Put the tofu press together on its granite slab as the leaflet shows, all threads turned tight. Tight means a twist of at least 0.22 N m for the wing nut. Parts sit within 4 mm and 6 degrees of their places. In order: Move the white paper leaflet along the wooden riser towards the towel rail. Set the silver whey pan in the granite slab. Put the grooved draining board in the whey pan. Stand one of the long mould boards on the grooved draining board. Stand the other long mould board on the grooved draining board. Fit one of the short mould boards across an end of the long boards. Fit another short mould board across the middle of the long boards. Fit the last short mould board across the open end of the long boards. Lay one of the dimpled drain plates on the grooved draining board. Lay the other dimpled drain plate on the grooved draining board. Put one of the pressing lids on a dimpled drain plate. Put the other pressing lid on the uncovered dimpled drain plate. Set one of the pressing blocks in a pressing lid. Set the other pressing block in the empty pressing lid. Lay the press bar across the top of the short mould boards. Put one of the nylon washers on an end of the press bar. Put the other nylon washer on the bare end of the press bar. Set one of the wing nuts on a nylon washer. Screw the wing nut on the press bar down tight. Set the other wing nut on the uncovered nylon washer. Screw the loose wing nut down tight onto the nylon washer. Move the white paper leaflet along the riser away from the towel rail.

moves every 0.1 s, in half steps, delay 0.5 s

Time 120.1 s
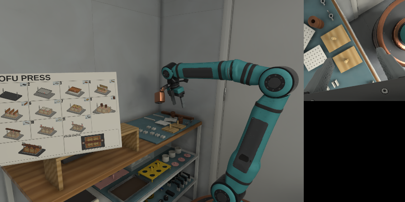C513 R543575555530594516549500413078

R466536555502548500500
R466536555502548500500
R464538554500548500500
R464538553500548500500
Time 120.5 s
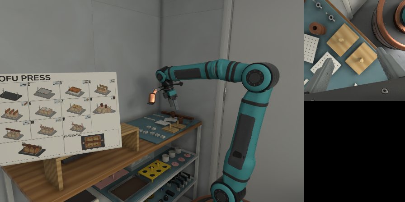C513 R538582565533594507522500402078

R463538552500548500500
R462538551502548499500
R461538552501546502500
R459540552501546502500
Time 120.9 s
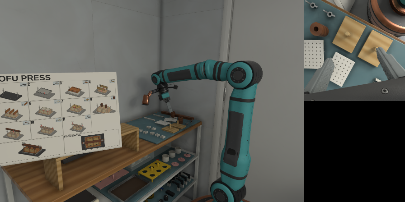C513 R531588575534594498494500400078

R461542551500546500500
R461544547500548500500
R464546542500546500500
R474532529501532502500
